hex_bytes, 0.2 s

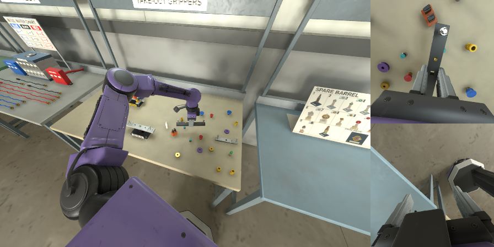R 525 447 -72, 0 100 0, -75 0 -66, 94. L 37 586 523, 0 100 0, 0 0 100, 24. Base. Head 34 48. Camera 668, 0 75 66, 100 0 0

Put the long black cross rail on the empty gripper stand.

800800800800800800000A3084077F809812643FFB800800800800800
